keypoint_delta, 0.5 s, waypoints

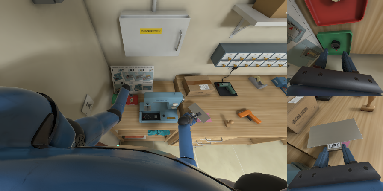R 412 822 314, 64 65 41, 54 0 -84, 44. L -251 881 550, -46 87 19, -31 4 -95, 45. Base. Head 15 57. Camera 1744, 0 84 54, 100 0 0

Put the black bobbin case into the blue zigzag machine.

R500500500505499491494499508 L495532506490494500493498499 B500500500 E500500
